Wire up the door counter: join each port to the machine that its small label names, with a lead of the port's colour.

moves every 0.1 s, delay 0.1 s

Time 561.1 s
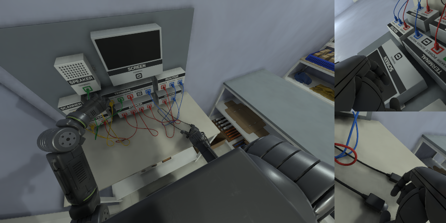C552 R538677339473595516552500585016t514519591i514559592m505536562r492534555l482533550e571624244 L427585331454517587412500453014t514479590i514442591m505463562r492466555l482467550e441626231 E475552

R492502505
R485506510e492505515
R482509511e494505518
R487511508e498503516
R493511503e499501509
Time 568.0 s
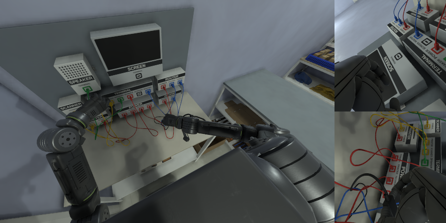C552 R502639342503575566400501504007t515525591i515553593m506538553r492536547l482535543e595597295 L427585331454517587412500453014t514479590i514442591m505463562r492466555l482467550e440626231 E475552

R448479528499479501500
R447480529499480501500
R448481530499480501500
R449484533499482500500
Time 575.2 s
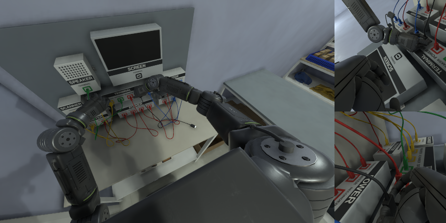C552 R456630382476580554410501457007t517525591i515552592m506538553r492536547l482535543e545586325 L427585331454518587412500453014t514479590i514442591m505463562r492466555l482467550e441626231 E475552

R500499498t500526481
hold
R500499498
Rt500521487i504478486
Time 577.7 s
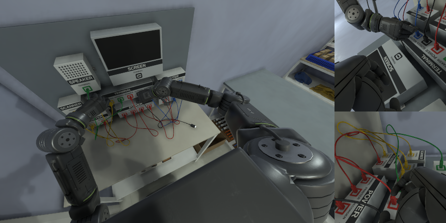C552 R468622362475578558408500461017t514518591i514560592m506537562r492534556l482533550e569586322 L427584330454517587412500453014t514479590i514442591m505463562r492466555l482467550e441626231 E475552

R530522478488525506500
R527522483486527506500
R526522485485528505500
R527522485485529505500
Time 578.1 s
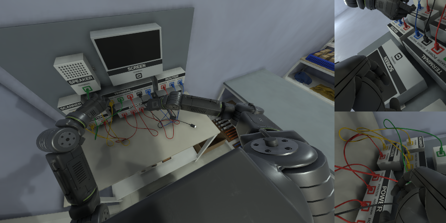C552 R480630354485583553401490488017t514518591i514560592m506537562r492534556l482533550e580592313 L427584330454517587412500453014t514479590i514442591m505463562r492466555l482467550e440625231 E475552

R527521485485529505500
R528522485485529505500
R527522485486528505500
R527522485486529505500
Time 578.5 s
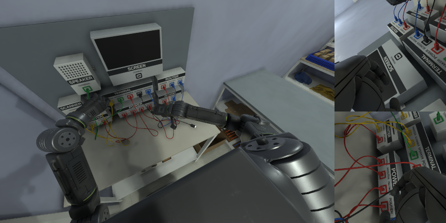C552 R490638348496591540404485525017t514518591i514560592m506537562r492534556l482533550e585599303 L427584330454517587412500453014t514479590i514442591m505463562r492466555l482467550e441625231 E475552

R527521485486529506500
R528522485485529506500
R528522485485528505500
R528522486485528505500
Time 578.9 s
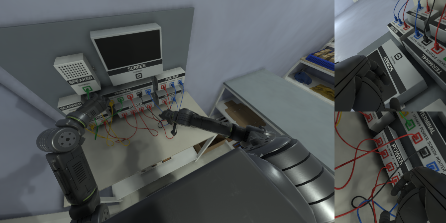C552 R500646343500597524420486559017t514518591i514560592m506537562r492534556l482533550e589604294 L427584331454517587412500453014t514479590i514442591m505463562r492466555l482467550e441625231 E475552

R529522487486528505500
R531523490487529505500
R533523494489530505500
R537523501492531505500
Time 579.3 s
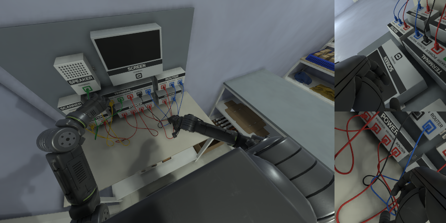C552 R510654338499600506446494584017t514518591i514560592m506537562r492534556l482533550e592607285 L427584331454517587412500453014t514479590i514442591m505463562r492466555l482467550e440626231 E475552

R540522507496531505500
R544522513498532505500
R545522517500532505500
R546522519500532504500
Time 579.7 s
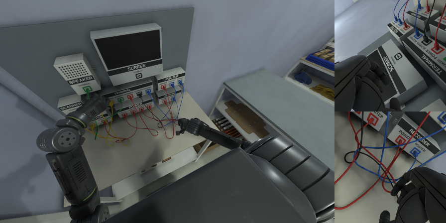C552 R524663340493600499481499598017t514518591i514560592m506537562r492534556l482533550e594609275 L427584331454517587412500453014t514479590i514442591m505463562r492466555l482467550e440626231 E475552

R545522520501532504500
R545521520501532504500
R543521519501531504500
R537518516501527503500
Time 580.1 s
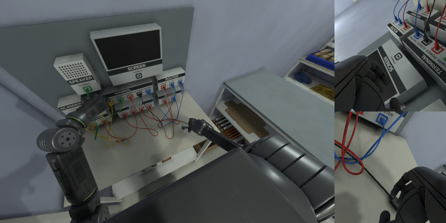C552 R540671348487599503520500598017t514518591i514560592m506537562r492534556l482533550e592613268 L427584331454517587412500453014t514479590i514442591m505463562r492466555l482467550e440625231 E475552

R529514512501521503500e489507498
R518508507501513501500
hold
hold
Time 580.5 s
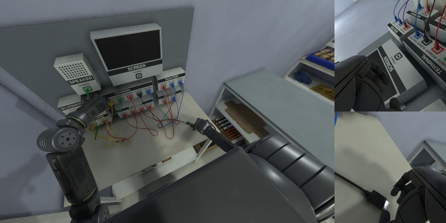C552 R551676353484598508546501589017t514518591i514560592m506537562r492534556l482533550e588616266 L427585331454517587412500453014t514479590i514442591m505463562r492466555l482467550e440626231 E475552

hold
hold
hold
R491502505
R484505510
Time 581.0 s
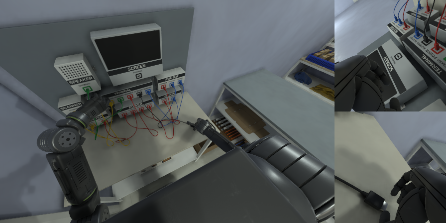C552 R552677353485599508548500588017t514518591i514560592m506537562r492534556l482533550e588616267 L427585331454517587412500453014t514479590i514442591m505463562r492466555l482467550e440626231 E475552

R483508512500499501500
R487510508
R494511504
R497510500
